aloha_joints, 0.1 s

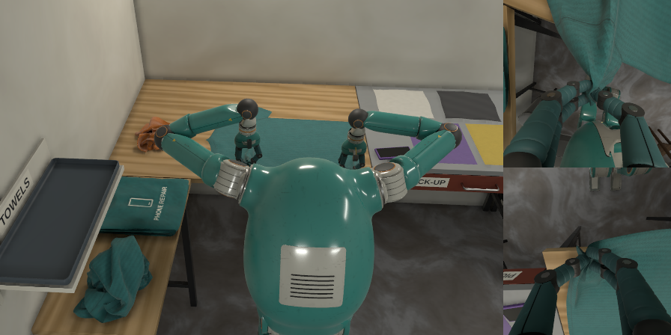R joints 98 74 -61 132 96 -92 -9, 382 -181 880, -1 0 -100, 0 100 0, 0, tips 0 -7 145, 12 7 147, -12 9 146. L joints 86 72 -26 142 -68 111 17, 314 206 952, 0 1 -100, 25 -97 -1, 0, tips 0 12 145, 12 -1 146, -12 -2 146. Torso joints 386. Base. Camera -1081 133 2074, 77 3 -63, 4 -100 0
[1.492, 1.265, -0.456, 2.485, -1.193, 1.937, 0.291, 0.00, 0.000, 0.012, 0.145, 0.012, -0.001, 0.146, -0.012, -0.002, 0.146, 1.712, 1.299, -1.060, 2.306, 1.683, -1.607, -0.155, 0.00, 0.000, -0.007, 0.145, 0.012, 0.007, 0.147, -0.012, 0.009, 0.146, 0.386, 0.000, 0.000, 0.000]

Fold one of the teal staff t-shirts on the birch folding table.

[1.544, 1.300, -0.527, 2.442, -1.215, 1.903, 0.208, 0.00, 0.000, -0.013, 0.131, 0.012, 0.018, 0.136, -0.012, 0.016, 0.136, 1.717, 1.294, -1.058, 2.262, 1.708, -1.617, -0.192, 0.00, 0.000, 0.017, 0.130, 0.012, -0.015, 0.136, -0.012, -0.011, 0.136, 0.386, 0.000, 0.000, 0.000]
